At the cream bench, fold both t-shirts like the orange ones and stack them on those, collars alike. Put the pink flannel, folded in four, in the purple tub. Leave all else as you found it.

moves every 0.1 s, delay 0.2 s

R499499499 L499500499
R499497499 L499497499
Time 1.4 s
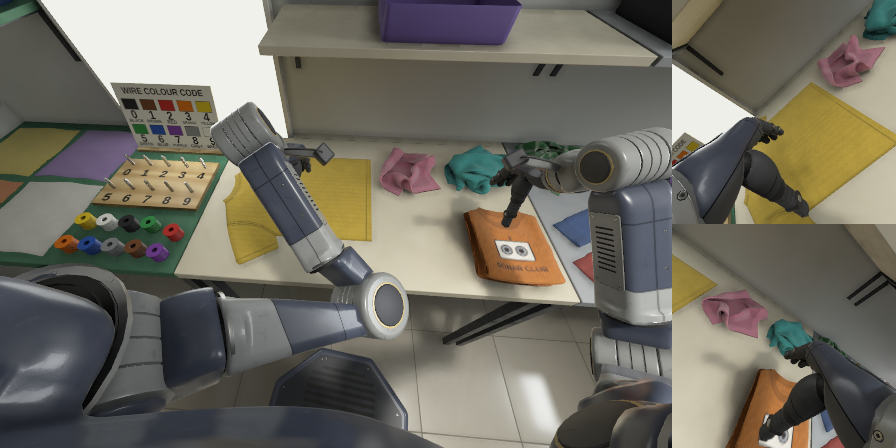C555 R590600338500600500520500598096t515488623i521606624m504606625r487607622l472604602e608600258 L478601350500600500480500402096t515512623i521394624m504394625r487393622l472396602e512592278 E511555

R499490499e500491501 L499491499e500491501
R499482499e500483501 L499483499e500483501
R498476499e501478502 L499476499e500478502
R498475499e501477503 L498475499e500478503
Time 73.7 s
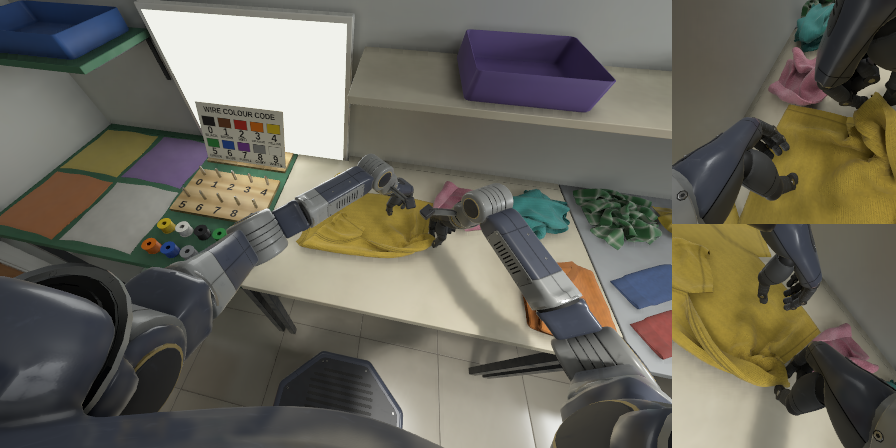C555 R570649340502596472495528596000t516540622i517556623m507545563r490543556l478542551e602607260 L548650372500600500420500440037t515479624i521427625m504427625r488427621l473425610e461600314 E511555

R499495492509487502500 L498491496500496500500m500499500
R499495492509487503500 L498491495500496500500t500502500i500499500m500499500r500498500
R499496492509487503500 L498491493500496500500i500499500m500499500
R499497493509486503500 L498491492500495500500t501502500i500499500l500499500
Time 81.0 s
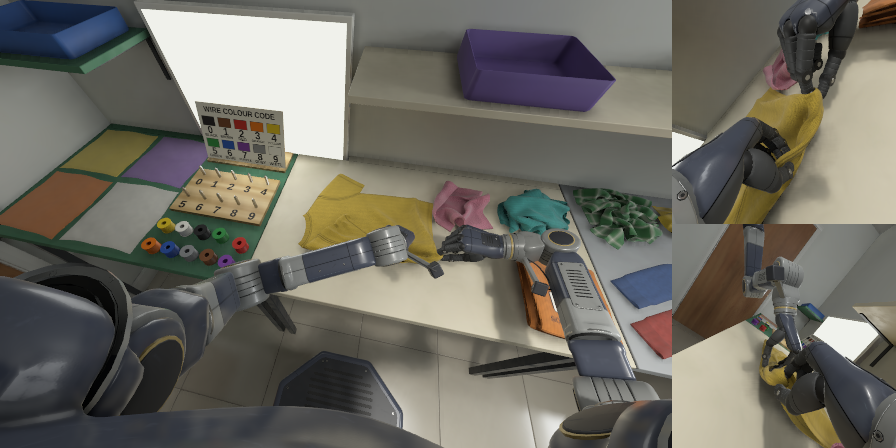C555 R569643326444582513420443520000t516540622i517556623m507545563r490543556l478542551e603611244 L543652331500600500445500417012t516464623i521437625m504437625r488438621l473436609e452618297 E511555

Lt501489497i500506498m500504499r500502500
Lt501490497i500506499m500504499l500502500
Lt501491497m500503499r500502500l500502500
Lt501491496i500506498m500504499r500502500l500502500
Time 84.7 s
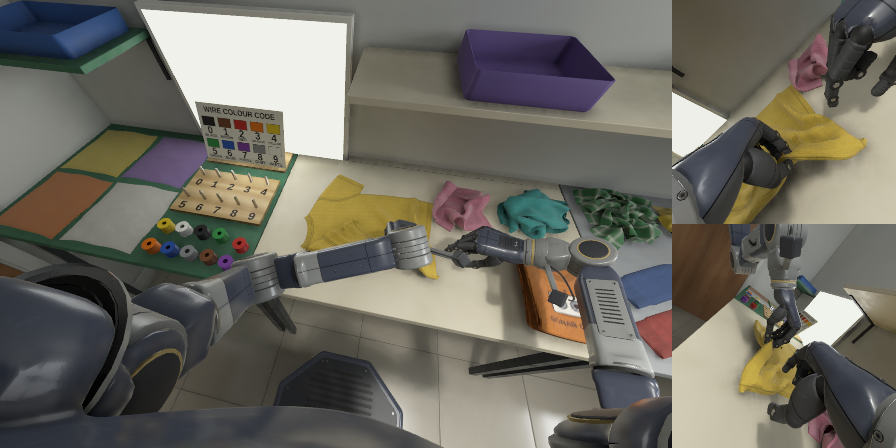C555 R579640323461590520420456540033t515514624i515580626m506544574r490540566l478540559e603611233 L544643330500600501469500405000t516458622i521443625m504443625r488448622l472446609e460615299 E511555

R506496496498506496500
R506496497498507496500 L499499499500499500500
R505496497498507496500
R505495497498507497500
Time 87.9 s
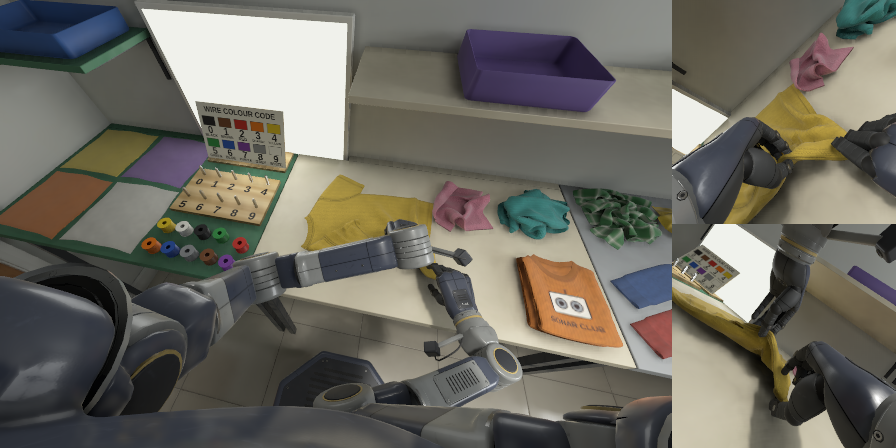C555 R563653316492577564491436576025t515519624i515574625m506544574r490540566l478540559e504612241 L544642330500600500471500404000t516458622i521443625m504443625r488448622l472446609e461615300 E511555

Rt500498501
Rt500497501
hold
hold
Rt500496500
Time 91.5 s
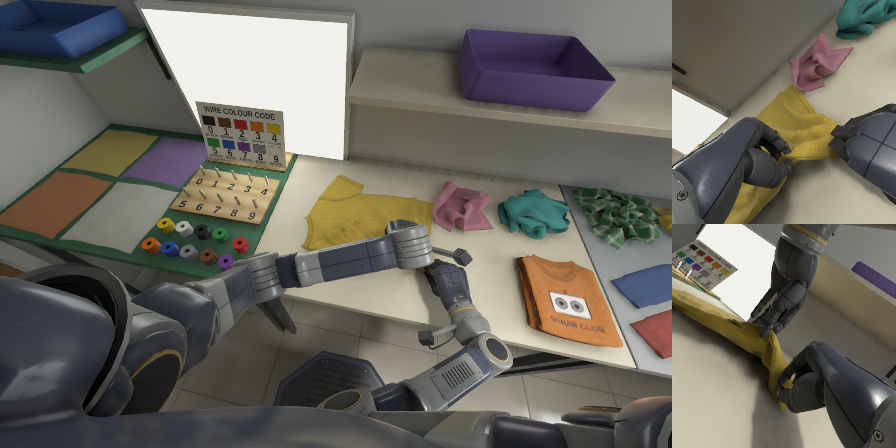C555 R562654320493577564492436576000t516540623i516555624m506543573r490540565l479539559e505613239 L544642330500600500471500404000t516458623i521442625m504444625r488448622l472446609e461615300 E511555

R500500500t501510496m500500497r500500497l501500497
Rt501510496i502491496m500500497r500500497l501501498
Rt500500502i500500502m500500504r500500503l500500503
Ri499501502
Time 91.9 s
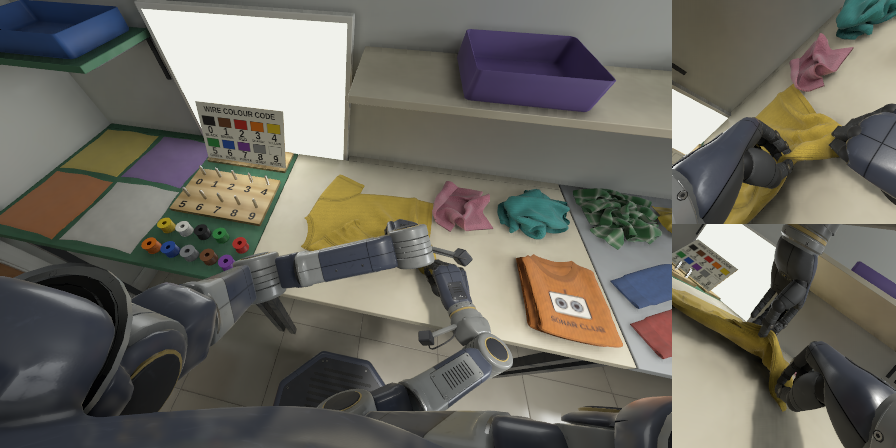C555 R562654320493577564492436576000t515543623i517553624m507543570r490540563l479539557e505613239 L544642330500600500471500404000t516458623i521442625m504444625r488448622l472446609e461615300 E511555

Rt500501501i500498501
Rt500505500i501494499
Ri501493498
Ri500495499
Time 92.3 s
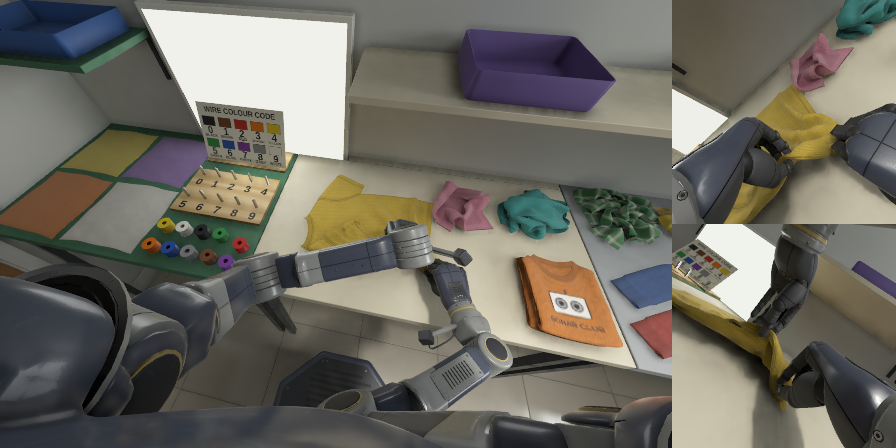C555 R563654320493577564492436576000t515541625i516554626m507543574r490540566l479539559e505613239 L544642330500600500471500404000t516458623i521442625m504444625r488448622l472446609e461615300 E511555

Rt501508497i501491497m500500499l500500499
Rt502515495i503484494m500500497r500500497l500500497
Rt502519493i503482492l501500497
Ri503483493m500500497r500500497
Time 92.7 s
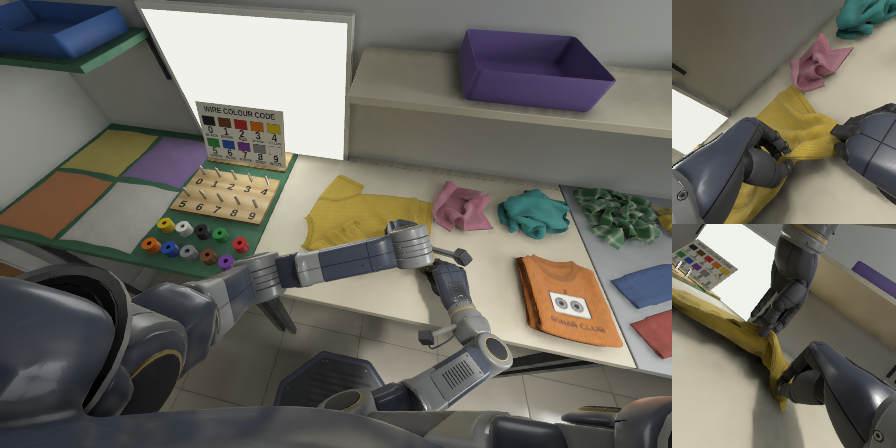C555 R563654320493577564492436576000t515542626i516552626m506543574r490540566l479539559e505613239 L544642330500600500471500404000t516458623i521442625m504444625r488448622l472446609e461615300 E511555

Rm500500497r500500497l501501498
Rm500500497l500500498
Rm500500497r500500497l500500498
Rm500500497r500500497l500500498
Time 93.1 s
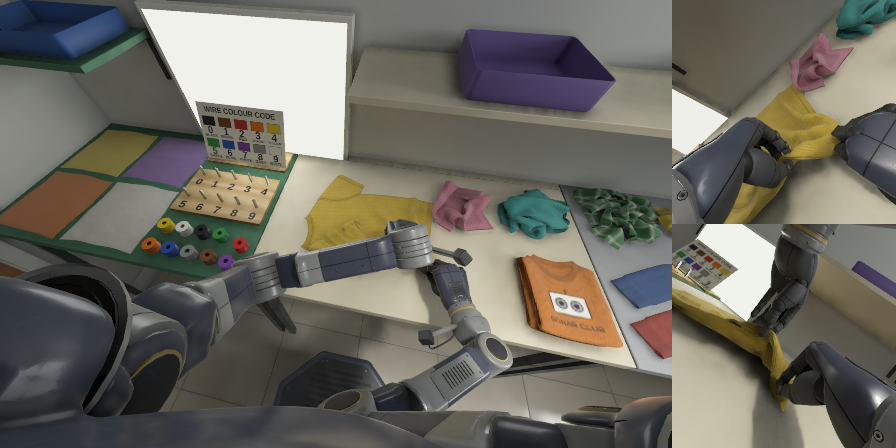C555 R563654320493577564492436576000t514542625i517551626m507544570r490540562l479539556e505613239 L544642330500600500471500404000t516458623i521442625m504444625r488448622l472446609e461615300 E511555

Rm500500497l500501498
Rm500500497r499501498l500501498
R500499499t503518494i503484493
R500498498t502511496i502490496m500500502r500500502l501499501 L500498499
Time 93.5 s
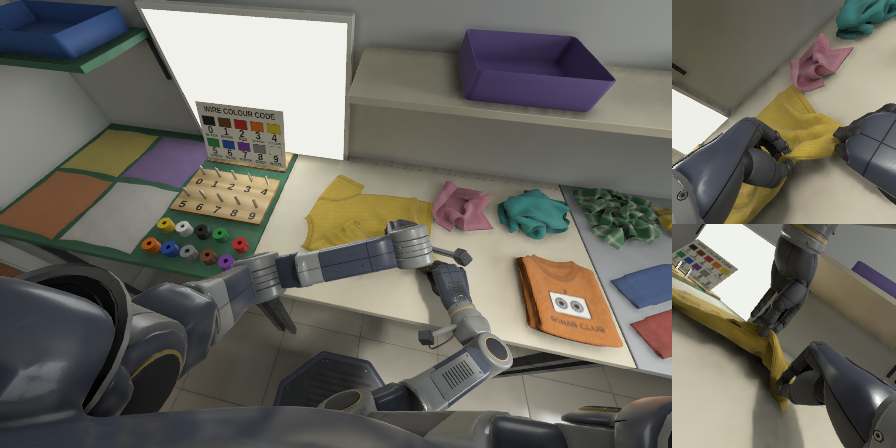C555 R563654320493577564492436576000t514542625i517551625m507544566r491540559l479540553e505613239 L544642330500600500471500404000t516458623i521442625m504444625r488448622l472446609e461615300 E511555

R501498497500499500500t502501498i500499499m500500506r500499504l500499504 L500497498
R501498496t502494499i499506500m500501508r500502506l500499507 L500496498
R502497494500498500500t501495499i499505500m500500506r500500506 L500495498
R503496493t501492500i499508500m500500504r500501503 L500494497
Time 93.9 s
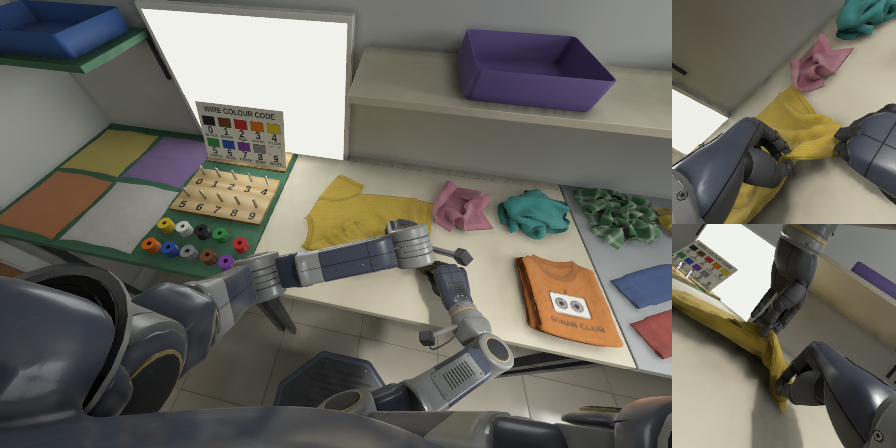C555 R563653320493577564491436576000t514542625i517552626m507543567r490540560l479540554e505613238 L544641329500600500471500404000t516458623i521442625m504444625r488448622l472446609e461615300 E511555

R503496492500498500500t500495500i499505500r500500502 L500493497e502495505
R503496492500497500500t500493500i499507500r500499501 L501493498
R503496492r500499501 L500493498
R503496492500498500500t500493500i500507500 L500493497
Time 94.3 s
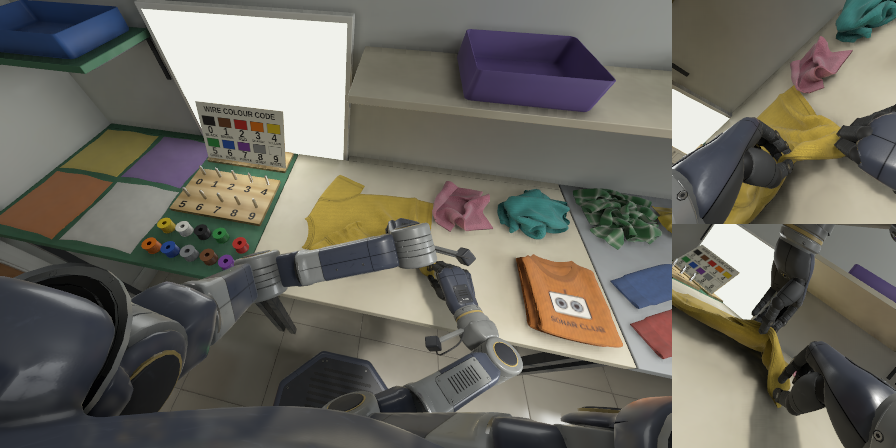C555 R564652317491577563489436576002t515534624i516559625m507544574r490541565l478539559e506614238 L544639329500600500471500404000t516458623i521442625m504444625r488448622l472446609e462614301 E511555

R503496492500498500500 L500493497
R503496492500497500500t500493500i500507500 L501493497
R503496492t500496500 L501493497
R503496492500498500500t500494500i499506500 L500493498
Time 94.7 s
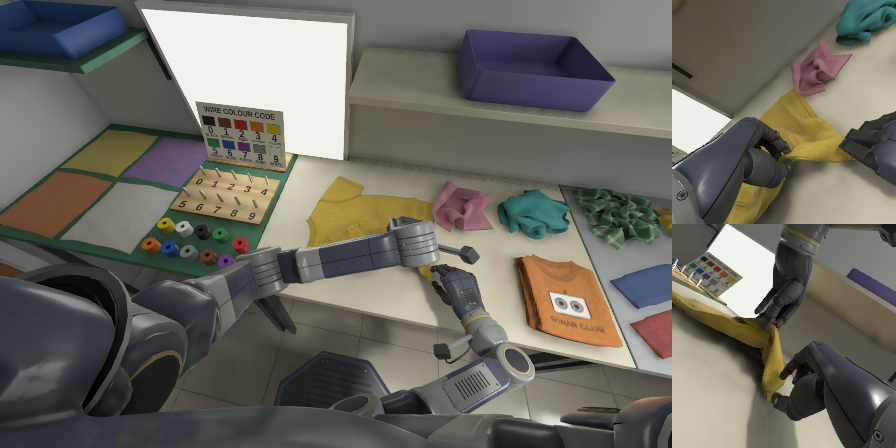C555 R565650314489577563487436576013t515527624i515566625m507544574r490540566l478539560e508615237 L544637328500600500471500404000t516458623i521442625m504444625r488448622l472446609e463613302 E511555

R502496493500497500500t500495500 L500493498
R502497493t500494500i500505500 L500494498
R502497494500499500500i500504500 L500495498
R501498496500499500500t500497500i500504500 L500496498
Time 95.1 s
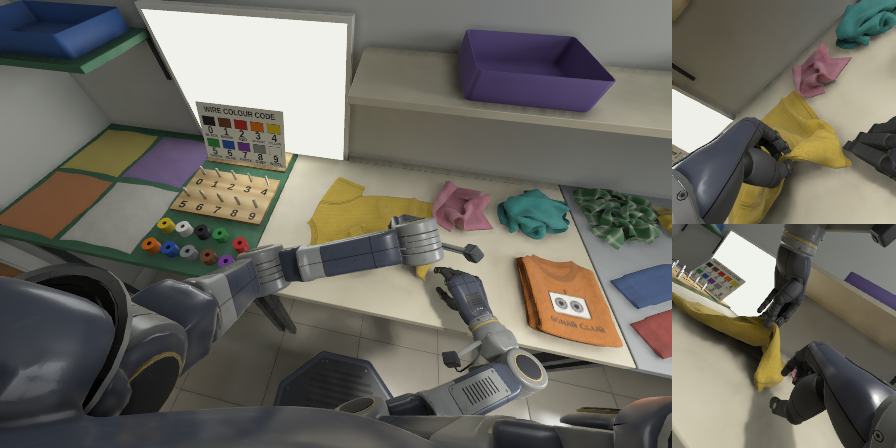C555 R566649311486577562484436575022t515521624i515573625m507544574r490540566l478539560e510617237 L545634327500600500471500404000t516458623i521442625m504444625r488448622l472446609e464612303 E511555

R501499497t500498500i500502500 L500497498
R500499498
hold
hold
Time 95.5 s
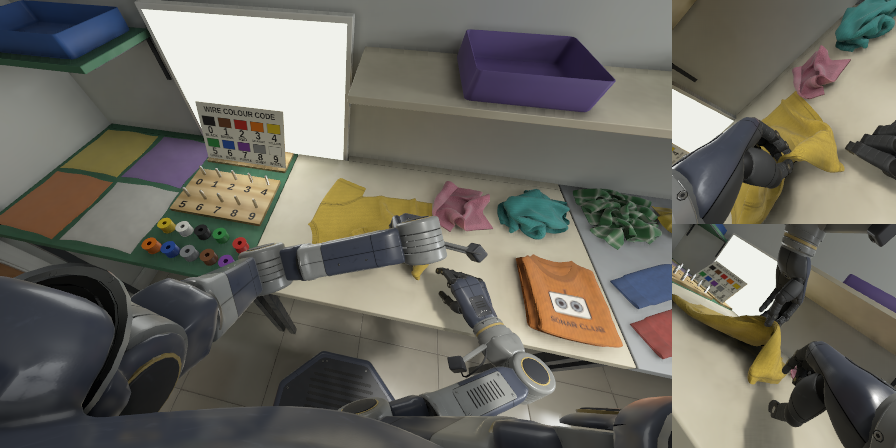C555 R567648309486577562483436575029t515517624i515578625m507544574r490540566l478539560e511618236 L545632327500600500471500404000t516458623i521442625m504444625r488448622l472446609e465611303 E511555

hold
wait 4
R499499499499502501500
R498499499498504503500
R498499499497507505500e489491507
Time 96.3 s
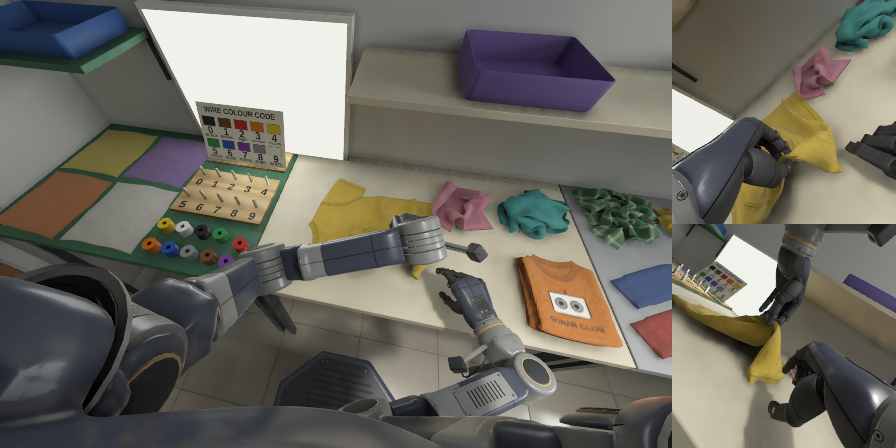C555 R567648309486577562483436575030t515516624i515578625m507544574r490540566l478539560e511618236 L545632327500600500471500404000t516458623i521442625m504444625r488448622l472446609e465611303 E511555

R497498499496509507500
R496498498496511509500
R495498498496513511500
R496498498496514511500
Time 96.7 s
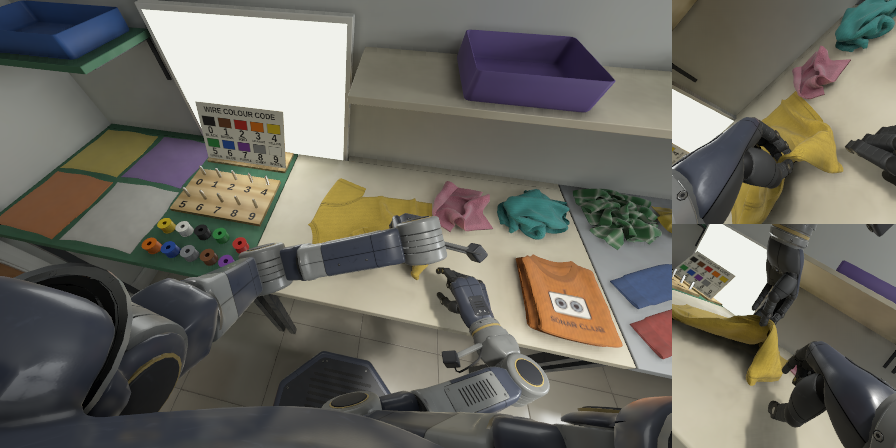C555 R566648309485579560497440580030t515516624i515578625m507544574r490540566l478539560e506614238 L545632327500600500471500404000t516458623i521442625m504444625r488448622l472446609e465611303 E511555

R496498499497514511500
R496499499498513512500e484482505
R496499498499513512500e486484499
R496499498501513511500e486484499
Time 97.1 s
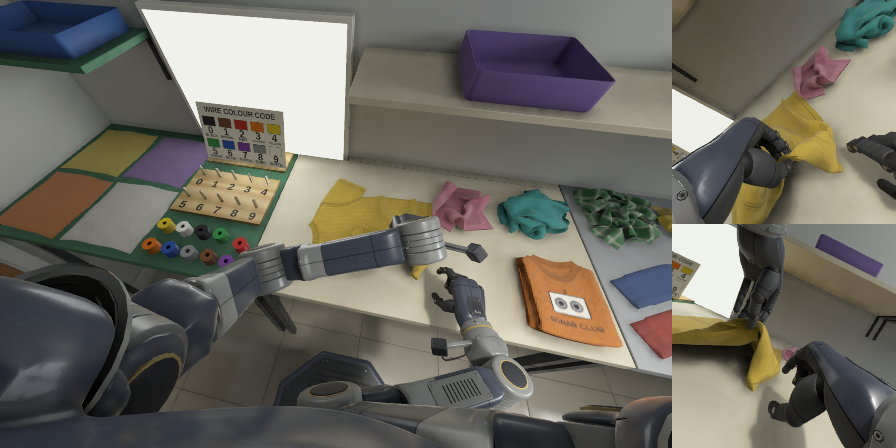C555 R564647309484579559524446580030t515516624i515578625m507544574r490540566l478539560e498606242 L545632327500600500471500404000t516458623i521442625m504444625r488448622l472446609e465611303 E511555

R496499498502512510500e487484498
R496499498502512510500e489485495
R496500499502512510500e489484497
R496500499503512509500e490485497
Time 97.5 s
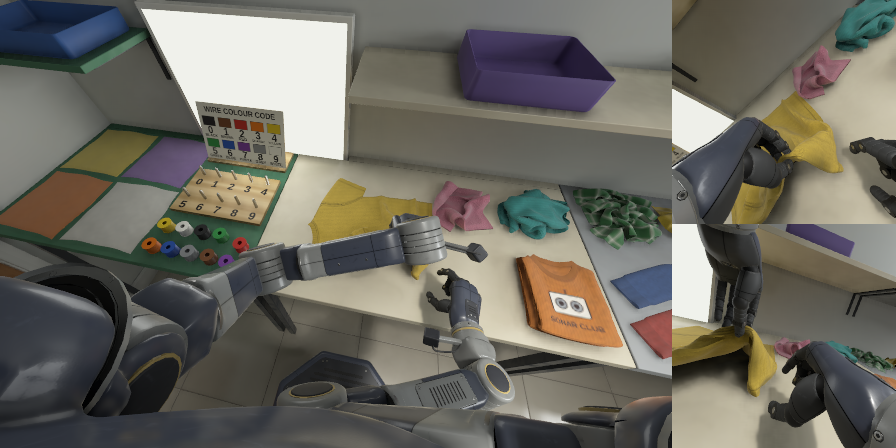C555 R563647308482576563548451573030t515516624i515578625m507544574r490540566l478539560e492599241 L545632327500600500471500404000t516458623i521442625m504444625r488448622l472446609e465611303 E511555

R496500499503511509500e491486494
R496500498504510508500e492487496
R496499498504510507500e493487495
R496500499504510507500e494489492
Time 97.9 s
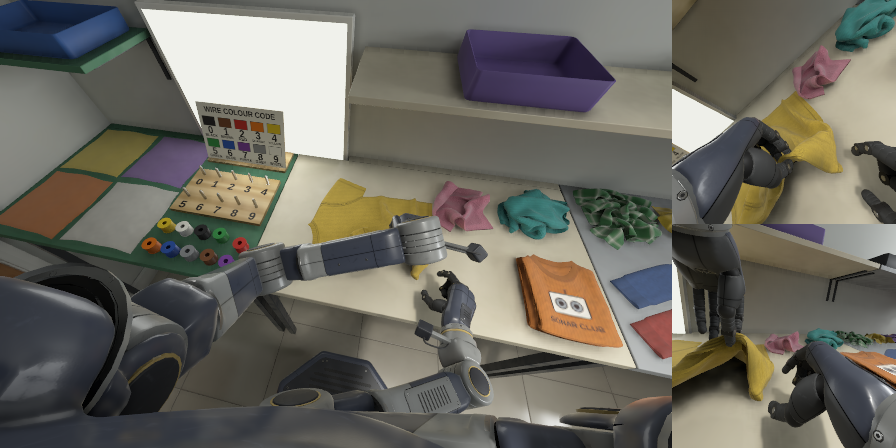C555 R561647308483570569566456561030t515516624i515578625m507544574r490540566l478539560e488593239 L545632327500600500471500404000t516458623i521442625m504444625r488448622l472446609e465611303 E511555

R495500499505510507500e494489495
R495500499505509506500e495491495
R496500499504508505500e496492493
R496500499504507504500e497492498
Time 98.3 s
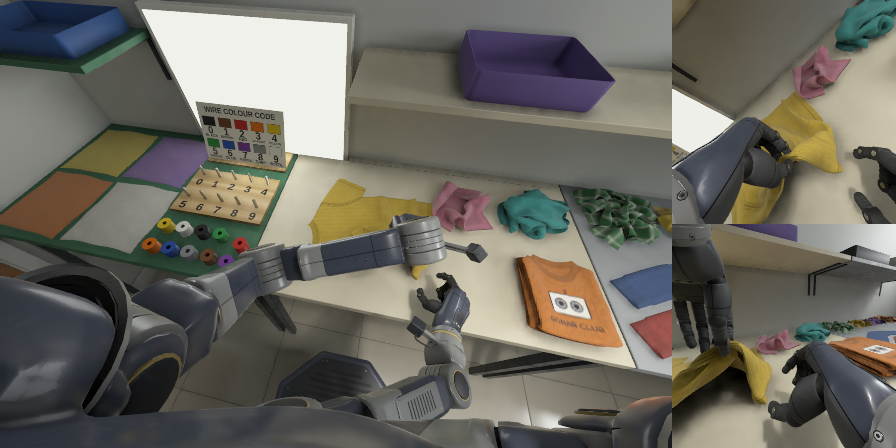C555 R560647308487564576579460547030t515516624i515578625m507544574r490540566l478539560e485587237 L545632327500600500471500404000t516458623i521442625m504444625r488448622l472446609e465611303 E511555

R496500499504507504500e496490505
R497500500504507504500e497492504
R497500500504506503500
R496500499503505502500e498496497
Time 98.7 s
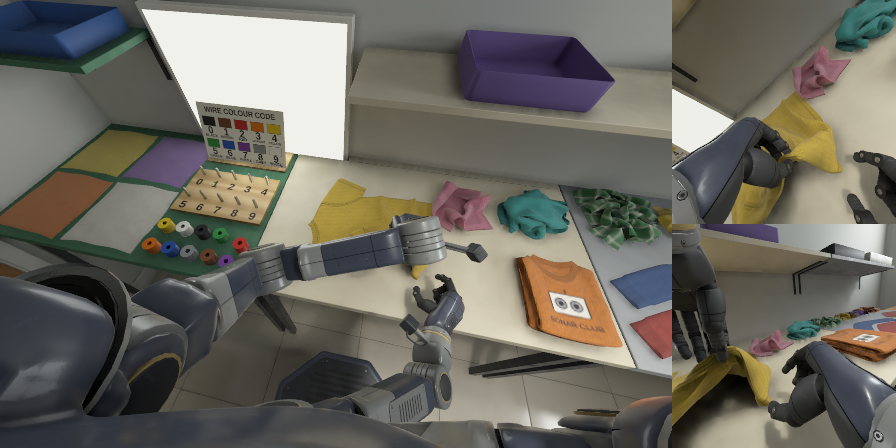C555 R558647308492559581586464535030t515516624i515578625m507544574r490540566l478539560e484583236 L545632327500600500471500404000t516458623i521442625m504444625r488448622l472446609e465611303 E511555

R496500499503504502500e499498493
R496499500503503502500e500500491
R496500500502503502500e500500491
R497501499e500500491
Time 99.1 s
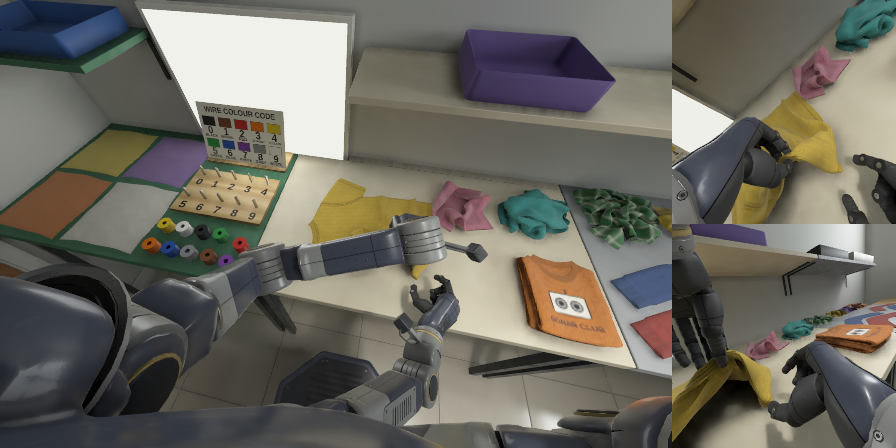C555 R557647309496554584590465527030t515516624i515578625m507544574r490540566l478539560e483581235 L545632327500600500471500404000t516458623i521442625m504444625r488448622l472446609e465611303 E511555

R497500500501501501500e500500492
R497500501e501501494
R497501503e501503495
R499502507e502506497
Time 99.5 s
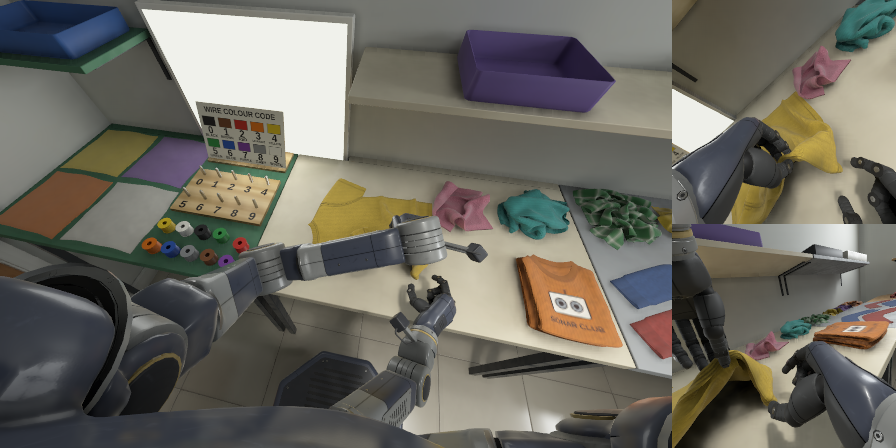C555 R555647309497553585591467524030t515516624i515578625m507544574r490540566l478539560e483581231 L545632327500600500471500404000t516458623i521442625m504444625r488448622l472446609e465611303 E511555

R500505511e504510499
R500506514e505511500
R500507515e505511504
R501506515e504510507
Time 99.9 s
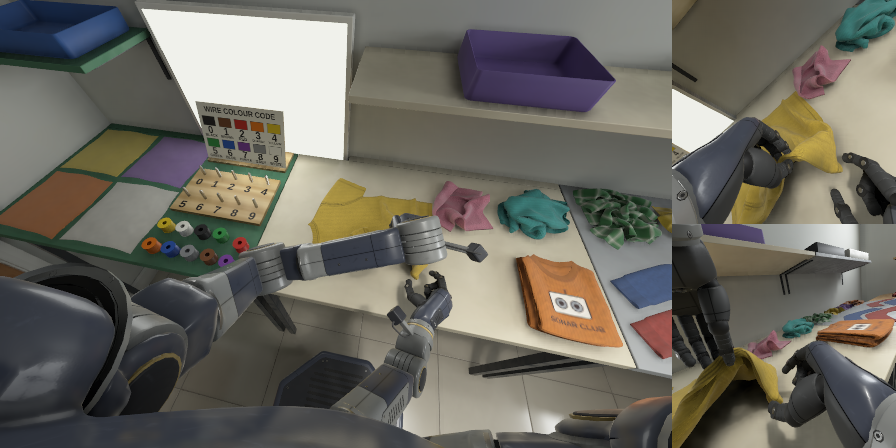C555 R555648313497553585591467524030t515516624i515578625m507544574r490540566l478539560e484584230 L545632327500600500471500404000t516458623i521442625m504444625r488448622l472446609e465611303 E511555

R501506513
R501504509
R500502505
R500501502
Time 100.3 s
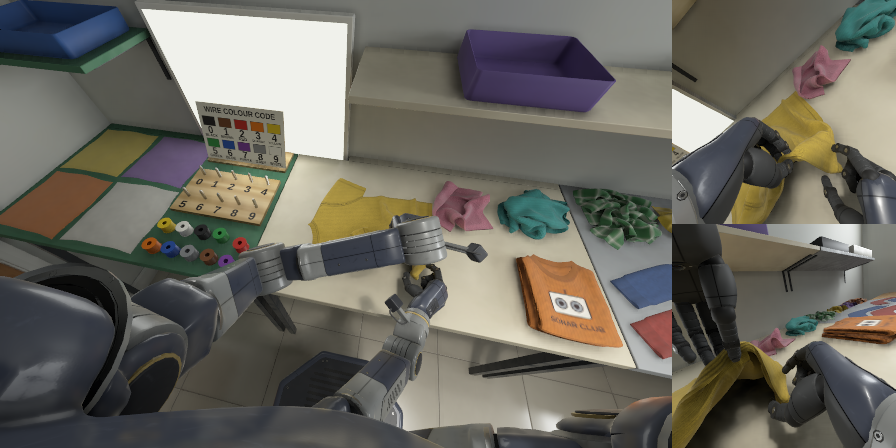C555 R555651319497553585591467524030t515516624i515578625m507544574r490540566l478539560e486588232 L545632327500600500471500404000t516458623i521442625m504444625r488448622l472446609e465611303 E511555

hold
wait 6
R501500500t500503500i500498500
Rt501507499i501493499m500500498r500500498l500500499
R500500501t500505500i500495500m499500500r499500500l501500500
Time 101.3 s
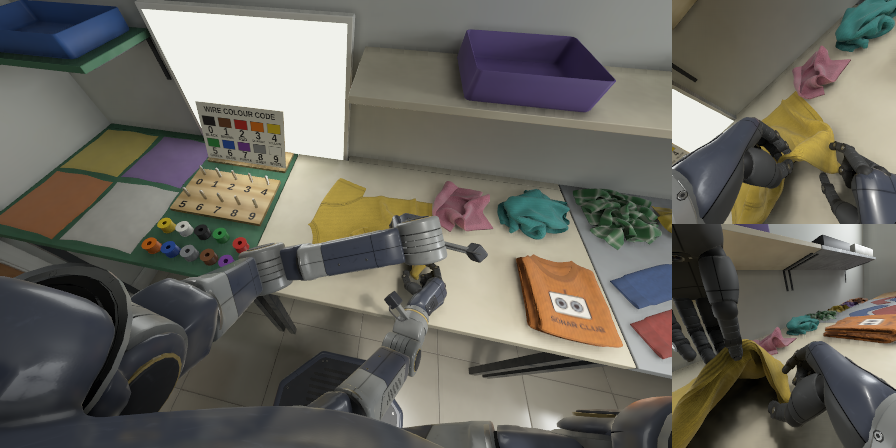C555 R555652321497553585591467524029t515516624i515578625m507544574r490540566l478539560e486589233 L545632327500600500471500404000t516458623i521442625m504444625r488448622l472446609e465611303 E511555

R500500501t500502500i500498500r499500500
Rt500507499i500494499m500500499r500500499l500500499
R501500500t501513498i501488498m500500497r501500497l500500497
R500500501t501513497i501487497
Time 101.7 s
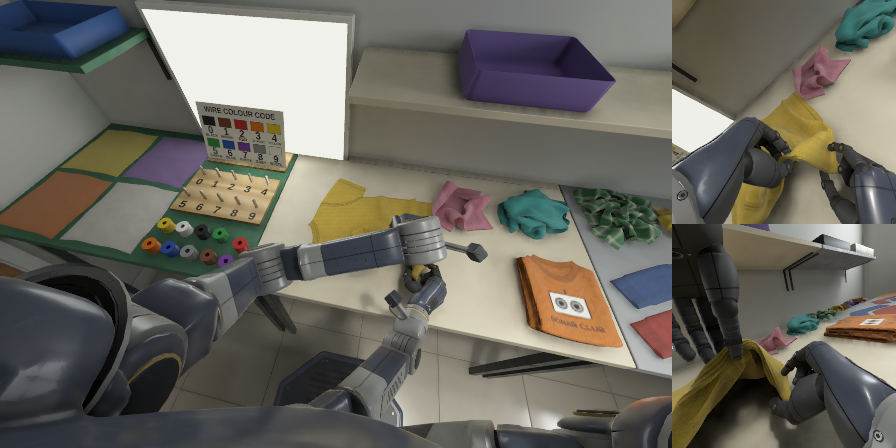C555 R556652321497553585591467524022t515521624i515573625m506544574r490540566l479539559e486589234 L545632327500600500471500404000t516458623i521442625m504444625r488448622l472446609e465611303 E511555

R500500501t501510498i501490498m500500497r500500497l501501497
Rt500507499i500493499m500500497r500500497
Ri500495499m500500497l501501498
Rt500505499i500495499m500500497r500500497l500500498
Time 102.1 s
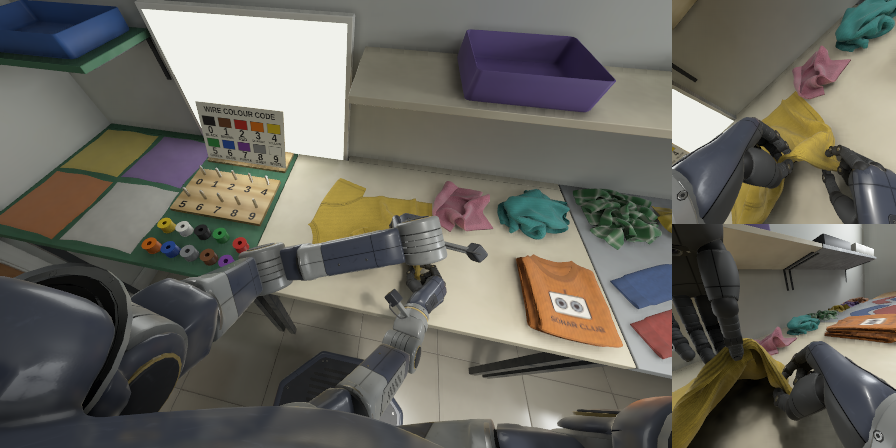C555 R556652322497553585591467524001t516535621i517559622m506543570r490540562l479540556e486590234 L545632327500600500471500404000t516458623i521442625m504444625r488448622l472446609e465611303 E511555

Rt500505499i501495499m500500497l500500498
Rm500500497r500501497l500500498
Rt500505499i500496499m500500497l500501498
Rt500506499i500495499m500501498
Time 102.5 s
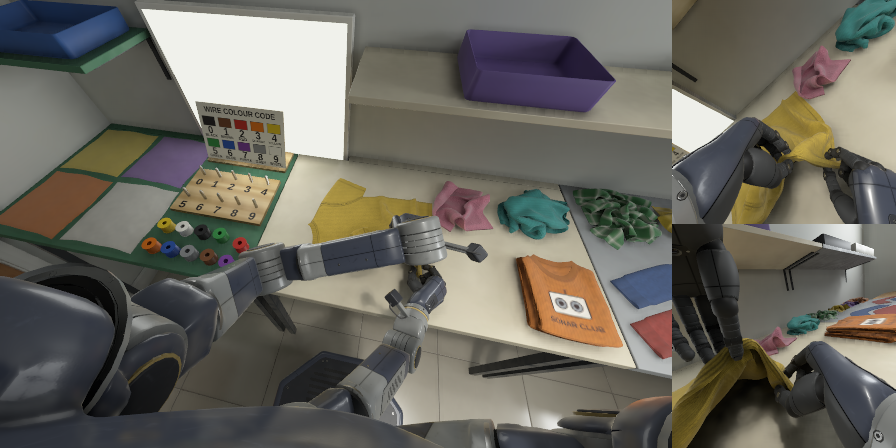C555 R556652322497553585591467524000t516539621i517555622m506543566r491540559l479540553e486590234 L545632327500600500471500404000t516458623i521442625m504444625r488448622l472446609e465611303 E511555

Rr499501499l500501499
Rt500506498i501493498m500501499l500501499
Rt500507498r499501499
Rr500501499
Ri501493498r500502499
Ri501492498
Rt500508497
Rt501509497i502491497
hold
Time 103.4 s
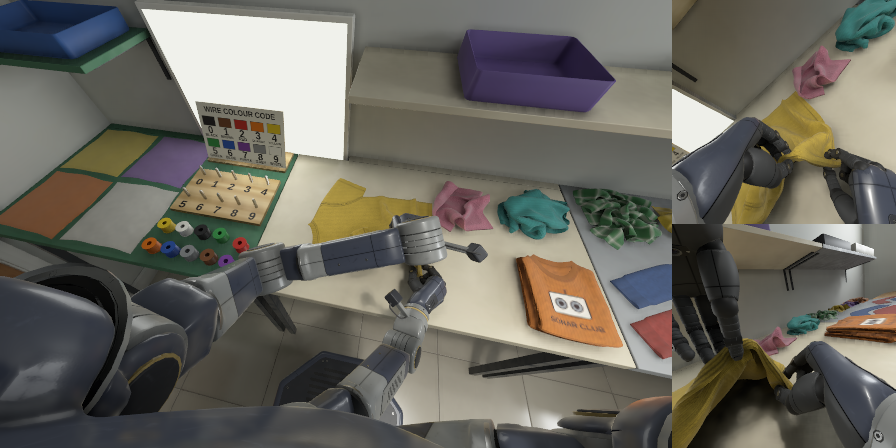C555 R556652322497553585591467524000t516539623i516554624m506545563r490543556l478542551e486590234 L545632327500600500471500404000t516458623i521442625m504444625r488448622l472446609e465611303 E511555

hold
Rt500510497
hold
Lt501487495i499509497m501505498r500499500
Ri501490496 Lt500496498i499505498m501501498r500496500l500496500
L499499499t499505501i500499500m500498500r500492500l499493500
Lt499509502i500498500m500496500r500492500l500493500
Lt499509502i500497501l501495500
Li500498500
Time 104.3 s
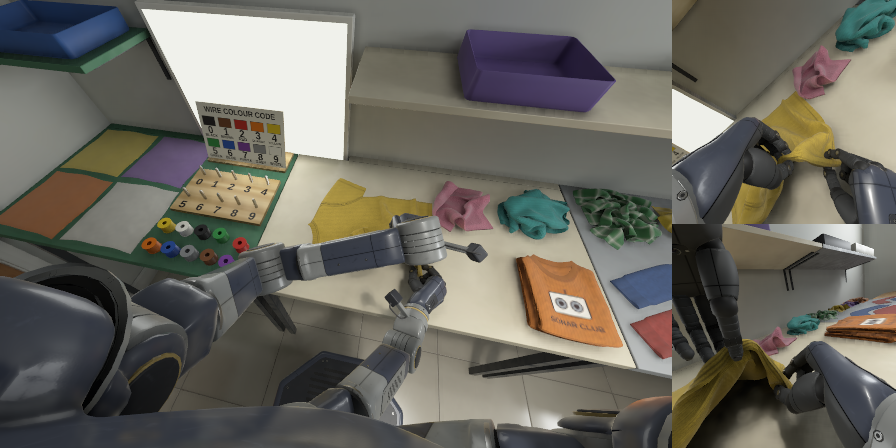C555 R556652322497553585591467524000t516540623i517555624m506545563r490543556l478542551e486590234 L545632327500600500471500404003t515460623i521442625m504442625r488443621l471441609e465611303 E511555

Lt500507500i500494500m500495500r500495500l501494500
Lt500505500r500495500
L499500500i500496500l500496500
hold
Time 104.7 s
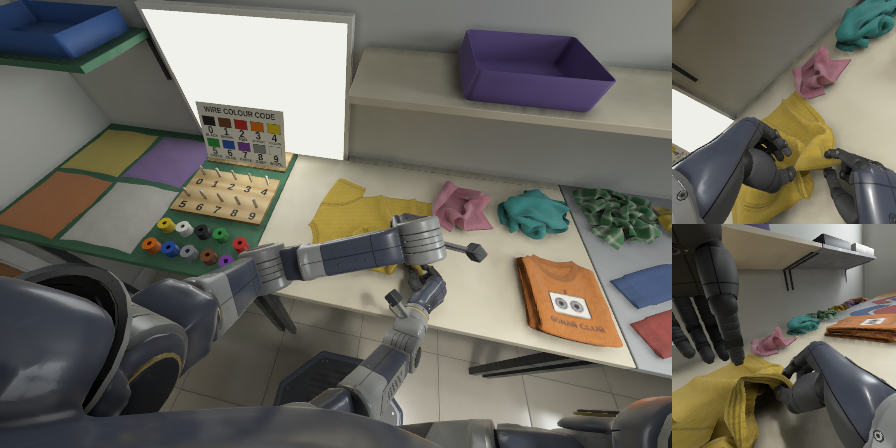C555 R556652322497553585591467524000t516540623i517555624m506545563r490543556l478542551e486590234 L545632327500600500471500404018t515470625i521437625m504437625r488437622l473435609e465611303 E511555

Lt500503500i500497500m500496500r500496500l500496500
hold
L499498499t500505500i500495500m500495500r500495500l500495500
L498497500i500496500
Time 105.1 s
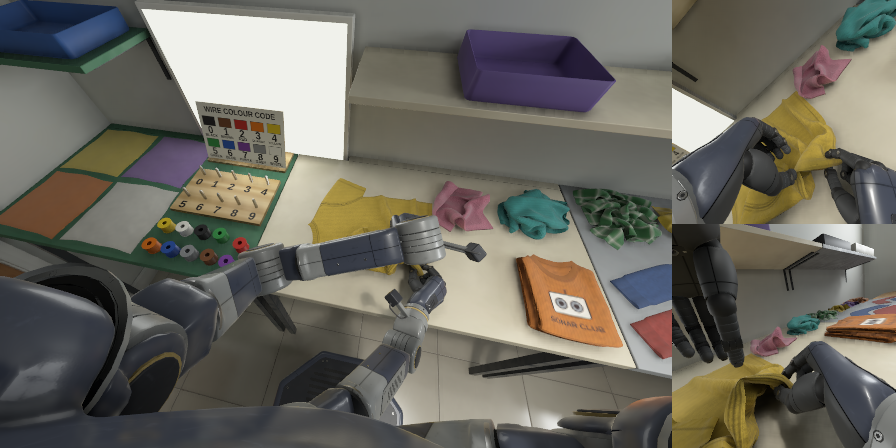C555 R556652322497553585591467524000t516540623i517555624m506545563r490543556l478542551e486590234 L545632327500600500471500404025t515473625i521433625m504433625r488433622l473431609e464611303 E511555

L498496500t501505500i500495500m500496500r500496500l500496500
L498496500m500497500l500497500
L498495500t500503500i500497500m500497500r500497500l500497500
L498494501t500502500
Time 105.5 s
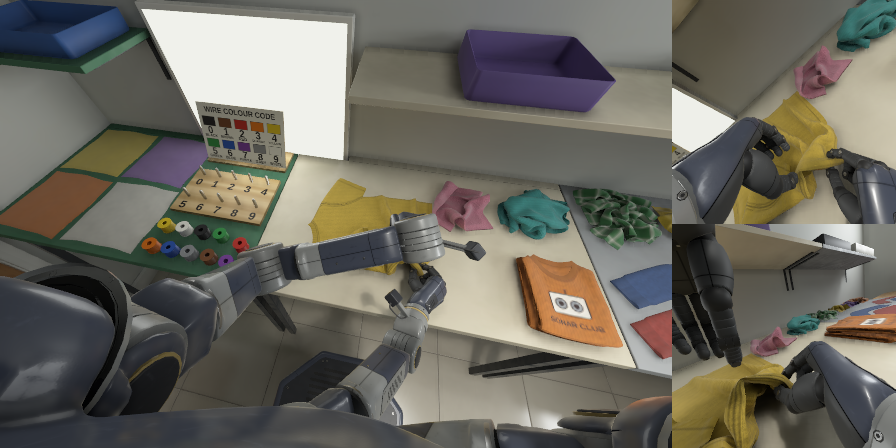C555 R556652322497553585591467524000t516540623i517555624m506545563r490543556l478542551e486590234 L544631327500600500471500404035t515478625i521428625m504428625r488428622l473426609e464611303 E511555

L498495500
L499497499
hold
hold
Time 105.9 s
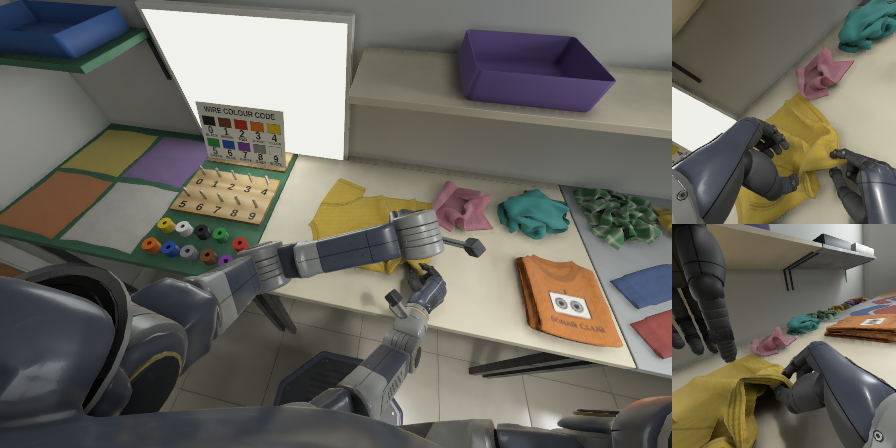C555 R556652322497553585591467524000t516540623i517555624m506545563r490543556l478542551e486590234 L543629328500600500471500404039t515480624i521426625m504426625r488426622l473424609e464611304 E511555

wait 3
L501499500
hold
hold
L500500499
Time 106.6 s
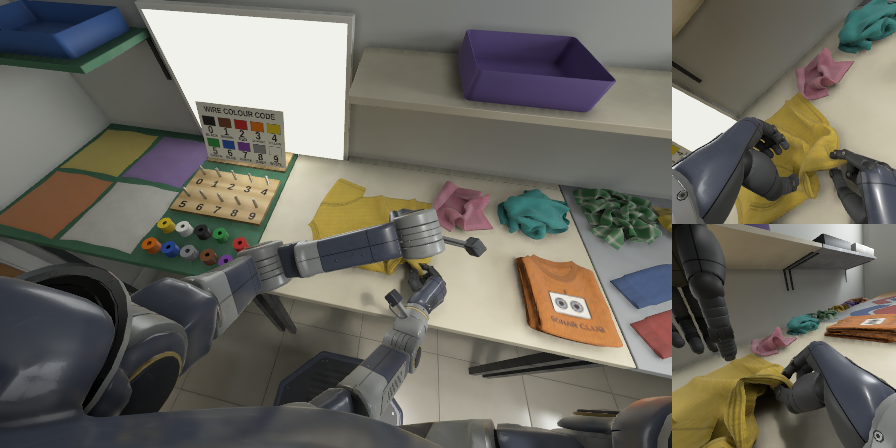C555 R556652322497553585591467524000t516540623i517555624m506545563r490543556l478542551e486590234 L543629328500600500471500404039t515480624i521426625m504426625r488425622l473424609e464611304 E511555

hold
Ll500499500
R501499499498498499500 L498499499
R502498499497496498500 L497497500t500501500i500499500m500499500r500499500
R502497499495495497500 L495495501500501500500
R503496499494494496500e505507488 L494495501500502500500
Re501502500 L496497501
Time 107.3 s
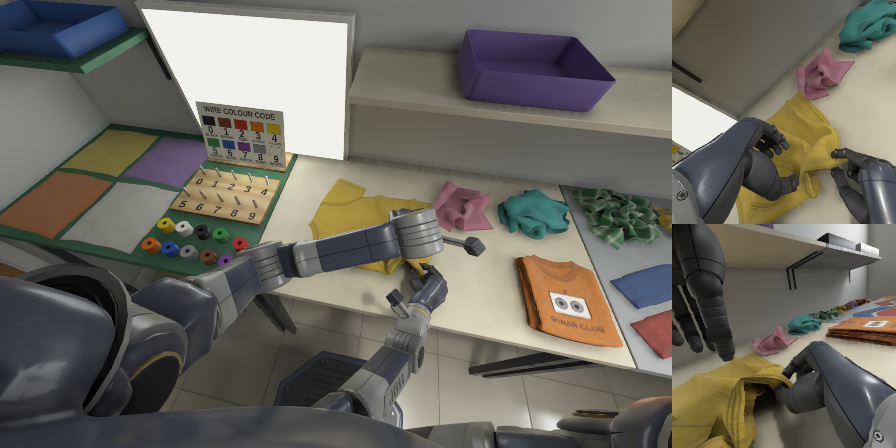C555 R556652322495555584590466528000t516540623i517555624m506545563r490543556l478542551e487591232 L543629328500600500471500404040t515480624i521426625m504426625r488425622l473423609e464611304 E511555

R501499499499498499500e496495512
Re495492517 L499499500t500501500m500499500r500499500l500499500
R501498500497496498500 L495497501
R503496499493492496500e510515478 L490495502500501500500t500502500i500499500m500499500r500499500l500498500
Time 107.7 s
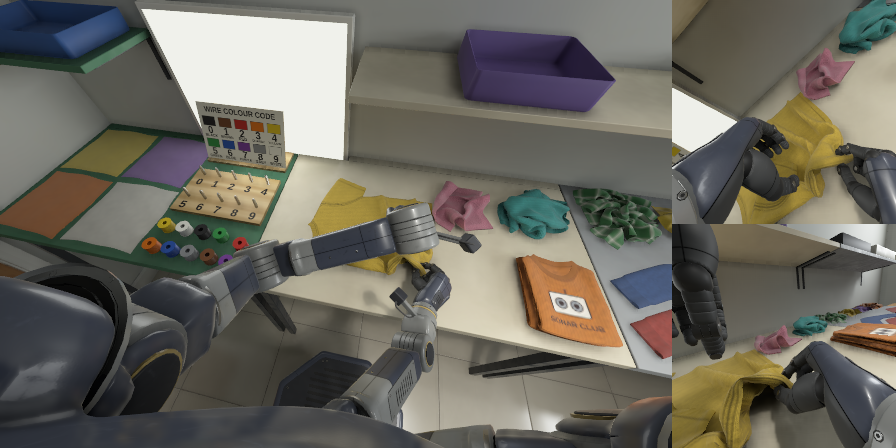C555 R557651322492560580587464535000t516540623i517555624m506545563r490543556l478542551e487591232 L541627329500600500470500405041t515481624i521425625m504425625r488425622l473423609e463611304 E511555

R505493499491490494500e510516480 L487494503500502500500t500501500m500499500l500499500
R505493499491489493500e506510496 L486494504500503500500t500501500i500498500m500499500r500499500l500499500
R504495499492489493500 L484495505t500501500i500499500m500499500l500499500
R504496500492490493500 L483496506500502500500i500499500m500499500r500498500
